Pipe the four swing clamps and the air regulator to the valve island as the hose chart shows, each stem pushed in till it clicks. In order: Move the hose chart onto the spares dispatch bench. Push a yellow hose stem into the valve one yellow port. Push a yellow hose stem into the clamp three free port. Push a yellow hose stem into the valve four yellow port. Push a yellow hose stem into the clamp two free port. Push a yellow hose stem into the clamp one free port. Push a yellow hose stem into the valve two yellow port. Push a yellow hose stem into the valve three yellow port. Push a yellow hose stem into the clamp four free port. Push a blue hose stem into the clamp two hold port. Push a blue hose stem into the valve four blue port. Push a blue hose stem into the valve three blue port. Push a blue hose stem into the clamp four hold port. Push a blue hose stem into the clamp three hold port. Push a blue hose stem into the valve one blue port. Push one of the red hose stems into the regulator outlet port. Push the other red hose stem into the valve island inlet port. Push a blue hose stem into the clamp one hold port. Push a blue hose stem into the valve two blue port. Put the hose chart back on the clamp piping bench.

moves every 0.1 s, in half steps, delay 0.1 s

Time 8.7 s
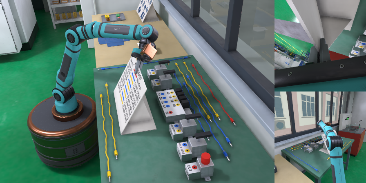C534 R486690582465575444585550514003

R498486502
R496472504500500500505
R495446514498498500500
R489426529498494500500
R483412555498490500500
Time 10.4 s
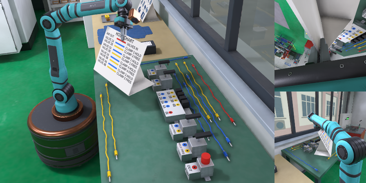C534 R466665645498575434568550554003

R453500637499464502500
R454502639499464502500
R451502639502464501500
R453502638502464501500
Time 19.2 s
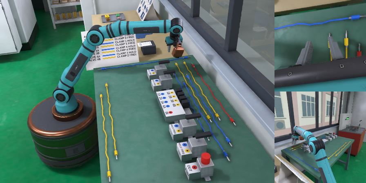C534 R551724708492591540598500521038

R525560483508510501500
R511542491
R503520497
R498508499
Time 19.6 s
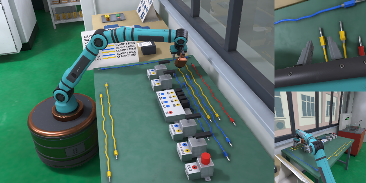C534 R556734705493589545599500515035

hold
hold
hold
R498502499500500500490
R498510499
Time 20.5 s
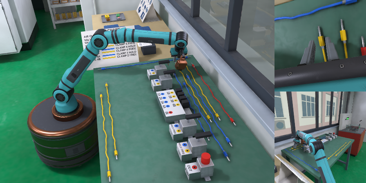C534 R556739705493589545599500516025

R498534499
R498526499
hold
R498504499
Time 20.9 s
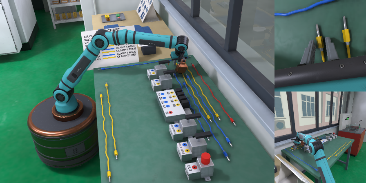C534 R556746706492589545599501517025

hold
R498498499501500498475
hold
hold
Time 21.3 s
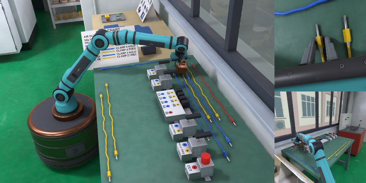C534 R556747706492589545599501517014

hold
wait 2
R497484497
R497466495498498499500
R496438486496494494500
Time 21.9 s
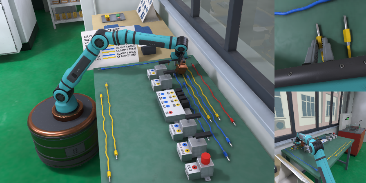C534 R556747706492589545599500517013

R493412475491486489500
R489394452485474480500
R483386433478464473500
R480392413473456464500
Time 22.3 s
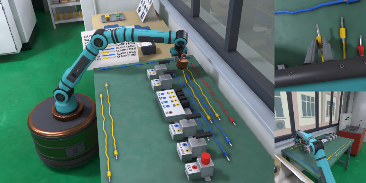C534 R556735702494591540597496524013

R476402400472452459500
R476418389471450456500
R477428382470450452500
R476442379471450451500
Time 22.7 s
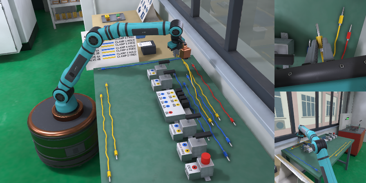C534 R552718686506596526584481551013

R474448375470450451500
R471458371472452450500
R472464369472454450500
R472470365474456449500
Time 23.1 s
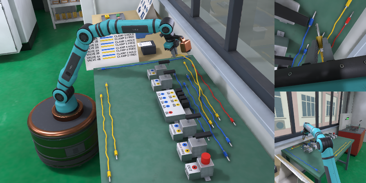C534 R549709666528595515558471576013

R472474365473458448500
R472480367473460449500
R471486368473462449500
R472494370472466449500
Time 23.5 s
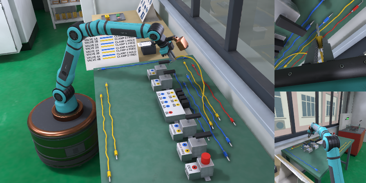C534 R544705643551585511527472592013

R474500371474468448500
R475512378475472449500
R476526384476474451500
R478544396477478454500
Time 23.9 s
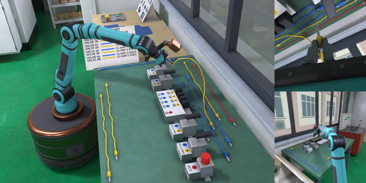C534 R540705621572568512501482598013

R482558408477482458500
R486568429482486466500
R489570449486490476500
R492558473
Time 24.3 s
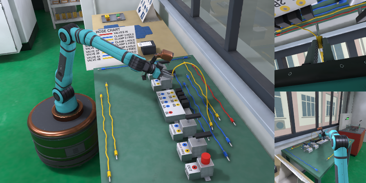C534 R537714605586550514487496599013

R497540488495498493500
R498522498
hold
hold
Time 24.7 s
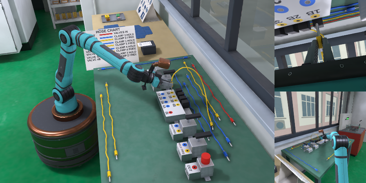C534 R536722601588545514484501599013

hold
hold
hold
hold
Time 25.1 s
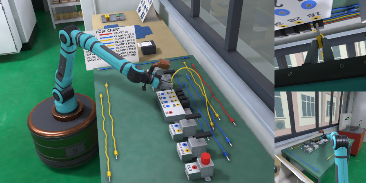C534 R536723601588545514484501599013

R500496504
hold
hold
hold
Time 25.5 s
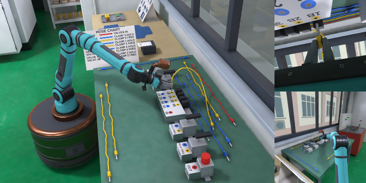C534 R536723601588545514484501599013

hold
hold
R500506504502498500500
R501514506
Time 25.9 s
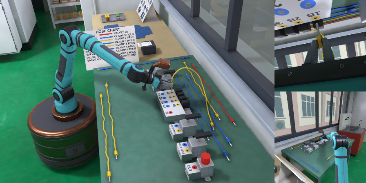C534 R536723601588545514484501599013

R500524504
R498524504
R498516502
hold
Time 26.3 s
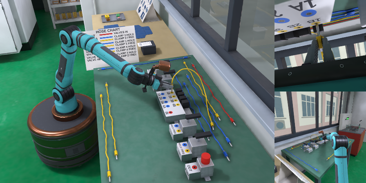C534 R537727601588544515484500599013

hold
hold
hold
hold
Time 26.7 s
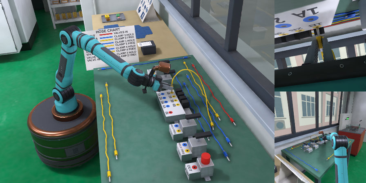C534 R537728601588545515484500599013

R498510504
R498524504
R498538504
R498540504
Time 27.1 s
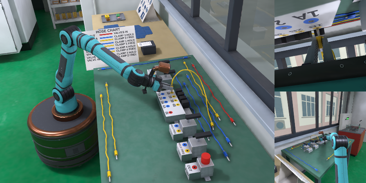C534 R537729601588544514484500599013

R500532504
hold
R500526504
hold
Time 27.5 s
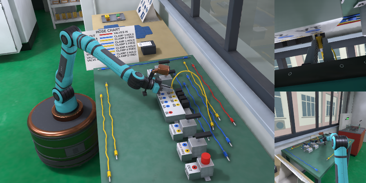C534 R537732601589543514484500599013

hold
hold
R500528504
R500540504
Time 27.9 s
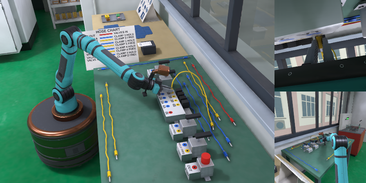C534 R537733601589543515484500599013

R500540504
hold
R500522504
R498508504
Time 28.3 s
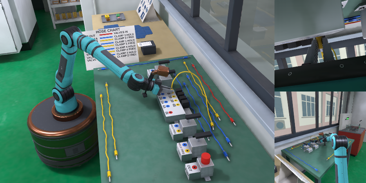C534 R537734601590541514484501599013

R498500504
R498494504
R498492504
hold
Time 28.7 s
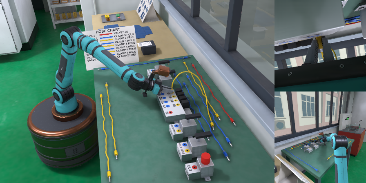C534 R537734601589543515483500599013

hold
hold
R498496502500500500500
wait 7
R498496502500500500510
hold
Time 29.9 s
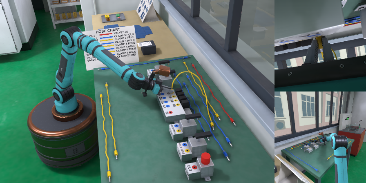C534 R537734601589544515484500599013

hold
R500498502
R496496502
R484488502
R466476500
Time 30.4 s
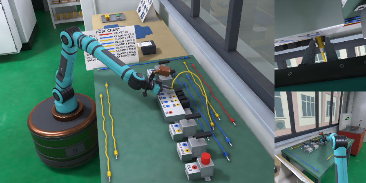C534 R537734601589544515484500599023

R437462495500498502500
R411454496498498504503
R392448506499496508500
R382446523497492512508
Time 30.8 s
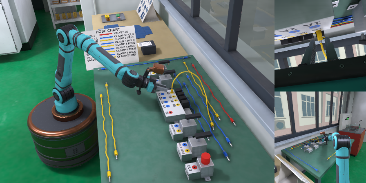C534 R526728600588545515483500599023

R380452546496488520500
R383458566494484527512
R389464581492480533500
R395466588491480534507
